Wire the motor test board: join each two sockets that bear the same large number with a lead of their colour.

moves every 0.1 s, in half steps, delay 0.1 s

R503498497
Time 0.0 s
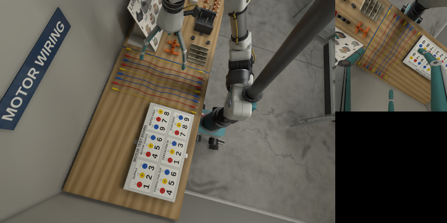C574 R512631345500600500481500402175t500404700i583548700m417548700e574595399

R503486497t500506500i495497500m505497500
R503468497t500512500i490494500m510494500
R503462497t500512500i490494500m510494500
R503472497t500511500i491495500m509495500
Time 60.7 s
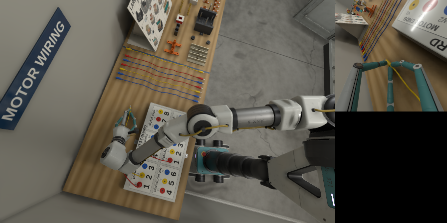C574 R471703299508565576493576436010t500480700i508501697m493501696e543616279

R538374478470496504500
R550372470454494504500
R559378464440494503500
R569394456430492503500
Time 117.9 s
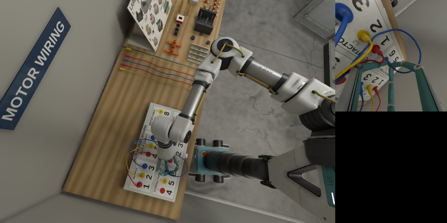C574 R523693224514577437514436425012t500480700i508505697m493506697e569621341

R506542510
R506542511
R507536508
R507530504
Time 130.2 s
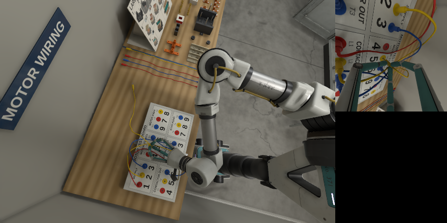C574 R502691255438571533440430538010t500480699i507501697m493501696e549602314

hold
R504504499
hold
hold
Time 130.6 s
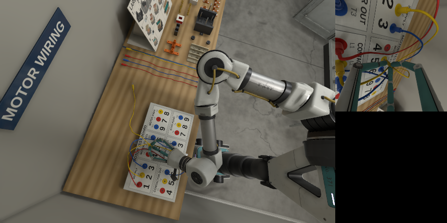C574 R503691255437571533440430538010t500480699i508501697m494501696e548602314

hold
hold
R502508498498496491500
R502516498495494485500
R506530499495492478500e508494518
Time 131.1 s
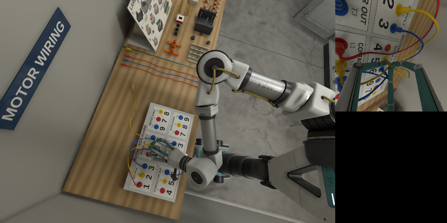C574 R503692255439573531437432537011t500480699i508503697m494503696e549602315

R511540498497494479500
R513544499498496483500
R515546499i485492494m513492494
R512538501i486490495m514490494
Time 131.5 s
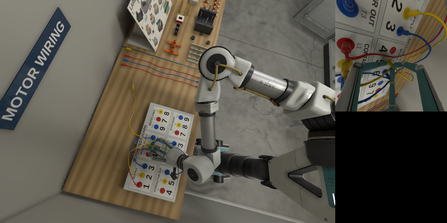C574 R504696254444578528431438537017t500480699i508510697m493511696e549602316

R508532502
R497512505i489488496
R489494506m512488495
R486486507
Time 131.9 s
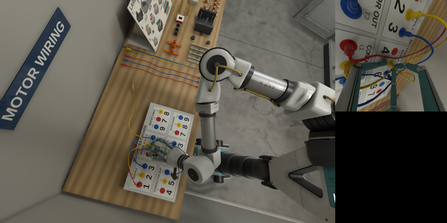C574 R504696254444578528431438537019t500480699i508512697m493512696e550602317

R489484506
R495488503
R498492500m511499496
Ri489497496m510499496
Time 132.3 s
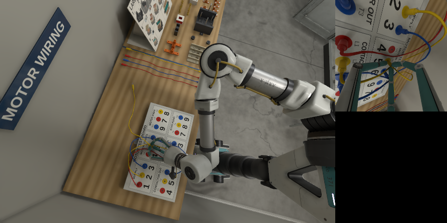C574 R503694255446580528429440537011t500480699i508502696m494503695e550600318

Ri489497496m510497496
Ri489496497m511496496
Rt500502500i505506503m493506504
Ri501505502m496505503
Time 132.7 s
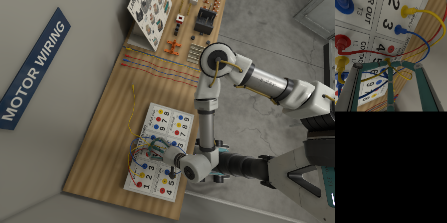C574 R502694255446580528429440537012t500481699i510503698m492503697e550600318

Rt500507498i495501499m503501500
R503498497t500502500i504503501m494504502
R507494497m492505503
R514484493i507504502m491506503e500488500
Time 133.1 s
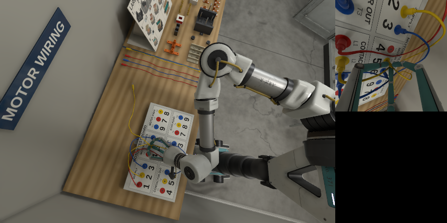C574 R503694255446580528429440537016t500484699i512507699m488506699e550600318

R521472490i502502501m493505502e500482500
R531448482e500468500
R539426480500498498500i499500500e502458502
R534398493497490493500m502499500e521436535
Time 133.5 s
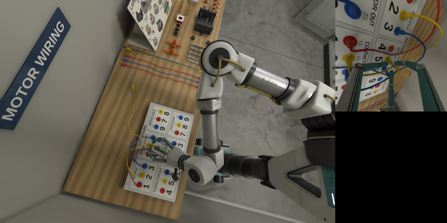C574 R507687253446580527429440537023t500484699i514509700m482511701e550595317

R521388517495480487500m504497499e545422574
R495406558493464476500e581426623
R474434589491452467500
R461466602491442459500
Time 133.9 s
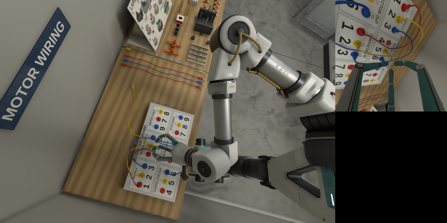C574 R508671259453587516417450525020t500484699i514508700m485508700e561583334

R456478597493436456500
R454484586498432454500
R456488578502432455500
R457492574506432456500
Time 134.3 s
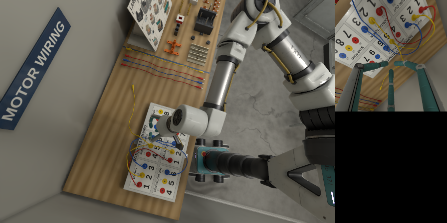C574 R502669275475597498404475491020t500484699i514508700m486508700e574579347

R459496575512432456500
R459496573516430456500e455492453
R460498571522430458500e442492436
R460500569525430461500
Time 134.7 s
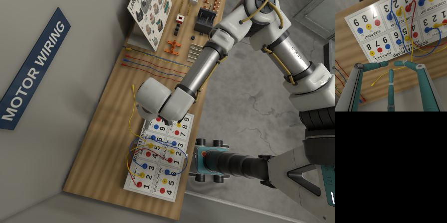C574 R496669288501600501412502452020t500484699i514508700m486508700e568578341

R462504569531432464500
R462506567534432467500
R464508568537432471500
R467514566539432474500
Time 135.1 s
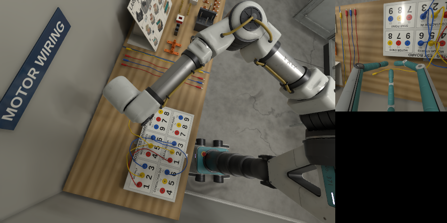C574 R489670304518595526446532422020t500484699i514508700m486508700e557580327

R469518567542432479500e464520443
R471526565545432483500e475514456
R474530564546432488500
R476542564547432492500
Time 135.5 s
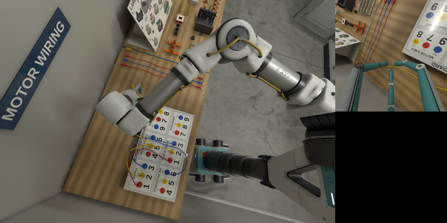C574 R484674316514584552479554418020t500484699i514508700m486508700e552582319

R477556567546434496500e499552514
R479582567541440501500
R482604562534450503500e512612539
R486612544522466503500e510618527
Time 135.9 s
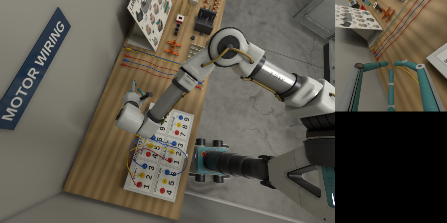C574 R479685329492569572507573432020t500484699i514508700m486508700e552592322

R493608523514482503500e508608510
R496580509e501580494
R500554500e503562495
R502528498e506542501
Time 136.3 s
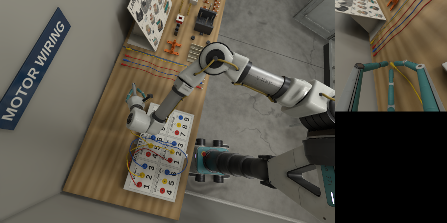C574 R477702333486564575512577437020t500484699i514508700m486508700e553608323

hold
R502502498
hold
hold
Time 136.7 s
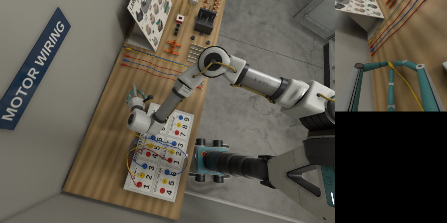C574 R477703333486564575512577437020t500484699i514508700m486508700e554611323

hold
R502496498
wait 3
R502496498
hold
hold
R500498500
R496502501
R491510504
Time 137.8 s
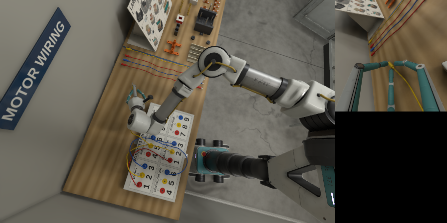C574 R477703333486564575512577437020t500484699i514508700m486508700e554611323

R489518506500502500500
R488524508
R490524510
R494520507
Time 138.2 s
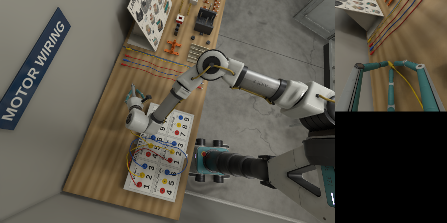C574 R475707334486564576511577437020t500484699i514508700m486508700e553614321

R499514504500500500500
R502506500
R502504500
Rm500503500
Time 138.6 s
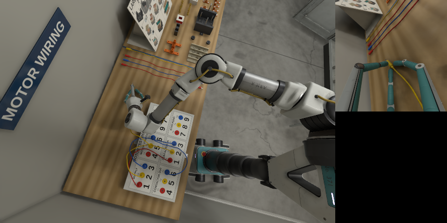C574 R474709335487564576511577437018t500484699i514506699m486506699e553616320

Ri500504501
Rm499504501
Rt500496500i487495497m513495497
Ri478490491m522490491
Ri481491492m519491492
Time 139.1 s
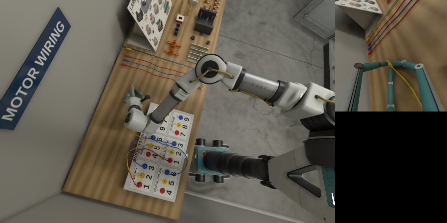C574 R474710335487564575511577437010t500480699i507502697m493502697e553616320

R502496498500500500500i484495492m516495492
Ri485500494m515500494
Rm515500495
Ri485500495
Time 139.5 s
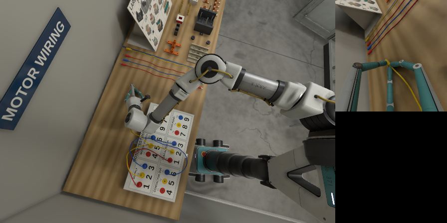C574 R474710335487564575511577437010t500480699i507500696m493500696e553616320

hold
hold
hold
R503482497
R503464495
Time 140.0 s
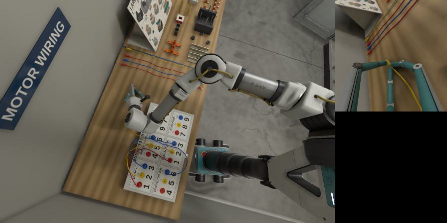C574 R474709335487564575511577437010t500480699i507500696m493500696e553616320

R505432487
R509408477496502499500
R517384459490508498500e502430519
R526372438482514496500
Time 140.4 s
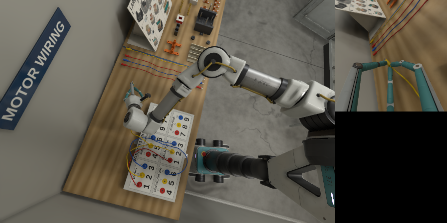C574 R475696332488566574511575435010t500480699i507500696m493500696e554608324

R533374415472520496500
R538388402462526496500
R542406393453530498500
R545422389447534498500e509462514
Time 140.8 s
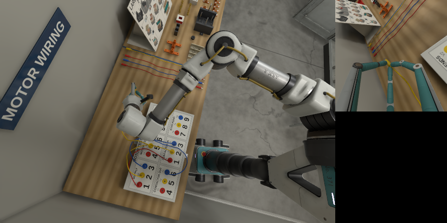C574 R482677316498580560502560420010t500480699i507500696m493500696e555596326

R548434386444538502500e514468520
R550444386444538504500
R551452382443538508500
R553464383443538510500
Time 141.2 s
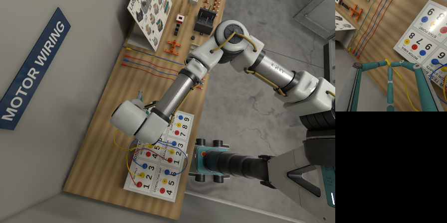C574 R490668294505595530482531407010t500480699i507500696m493500696e557592331

R555470381444538514500
R557474382445538517500e539512554
R558478378447538519500e543518555
R560482378448538523500e547522556
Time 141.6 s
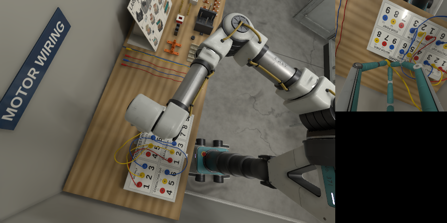C574 R500664269496600494456493410010t500480699i507500696m493500696e564593339

R560488376449538528500
R562490377450538530500
R563494373452536530500
R564496369454534533500
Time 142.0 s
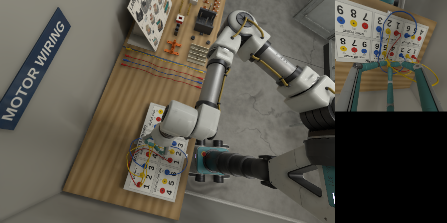C574 R507662249477593473443464426010t500480699i507500696m493500696e571600347

R565500363460532532500
R569506357467528530500
R565520355474522523500e455586437
R559540365482514516500
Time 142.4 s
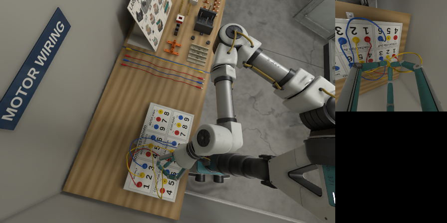C574 R517663224456581461441441445010t500480699i507500696m493500696e567613341

R539576406488508510500
R521604451
R507608487e527576498
R504590499e527554506
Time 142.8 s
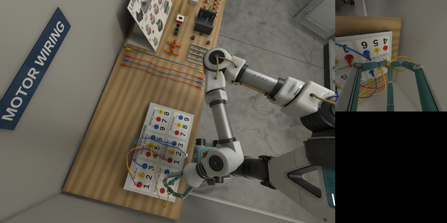C574 R521678212451577458441436451010t500480699i507500696m493500696e565629332

R502564500e520534504
R502542498
R500524498
R500510498
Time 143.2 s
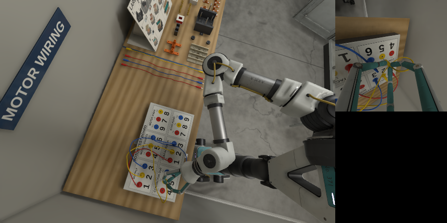C574 R521687212451577458441436451010t500480699i507500696m493500696e567634332

hold
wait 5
R501500496
hold
hold
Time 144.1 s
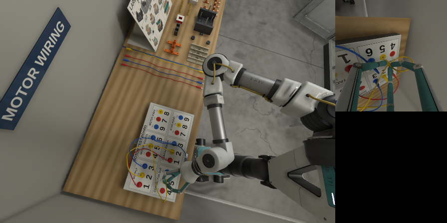C574 R521688212451577458441436451010t500480699i507500696m493500696e567634332

hold
R502504498493500503500
R502508500489500506500
R502510500487500505500
R502506500491500504500
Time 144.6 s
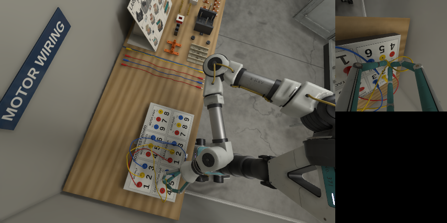C574 R521689212450573454443432454010t500480699i507500696m493500696e570637334

R502506498
R500510498
R502512498
R502510498
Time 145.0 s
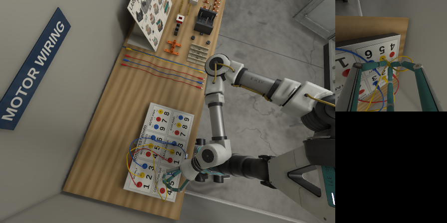C574 R521690212449572453443431455010t500480699i507500696m493500696e572639335

R504506499
R502504498
R502504498
hold
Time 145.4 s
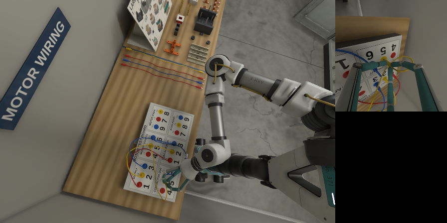C574 R521691212449572453443431455010t500480699i507501696m493501696e573639335

hold
R502510498507498497500
R504518499514494493500
R506530501519494490500
